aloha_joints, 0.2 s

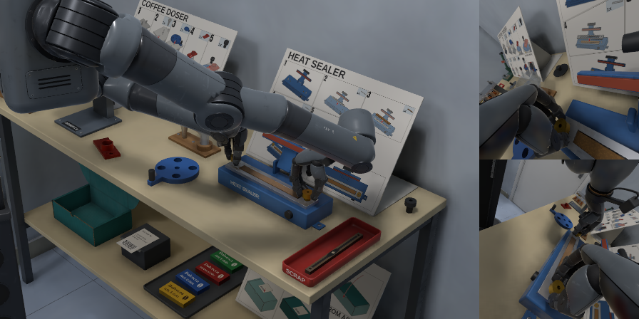R joints 60 12 -132 1 1 79 51, 592 -116 78, 1 -1 -100, -40 92 -1, 16, tips 17 29 123, 25 63 125, 6 61 123, -13 42 57. L joints 22 6 -49 76 -8 -108 126, 505 99 76, 0 -2 -100, -19 -98 1, 15, tips 16 -31 123, 25 -65 125, 6 -60 123, -14 -43 56. Torso joints 796. Base. Camera -170 -1378 1001, 37 79 -50, 91 -41 2
[0.390, 0.112, -0.849, 1.323, -0.137, -1.877, 2.205, 0.16, 0.016, -0.031, 0.123, 0.025, -0.065, 0.125, 0.006, -0.060, 0.123, -0.014, -0.043, 0.056, 1.041, 0.208, -2.300, 0.020, 0.021, 1.373, 0.883, 0.17, 0.017, 0.029, 0.123, 0.025, 0.063, 0.125, 0.006, 0.061, 0.123, -0.013, 0.042, 0.057, 0.796, 0.000, 0.000, 0.000]

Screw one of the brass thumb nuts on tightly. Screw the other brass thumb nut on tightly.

[0.327, 0.013, -0.724, 1.281, -0.319, -1.837, 2.104, 0.00, 0.019, -0.047, 0.118, 0.024, -0.053, 0.121, 0.006, -0.054, 0.121, -0.013, -0.043, 0.056, 1.050, 0.219, -2.295, 0.049, 0.016, 1.358, 0.884, 0.02, 0.019, 0.048, 0.117, 0.024, 0.052, 0.120, 0.006, 0.054, 0.121, -0.013, 0.042, 0.056, 0.796, 0.000, 0.000, 0.000]
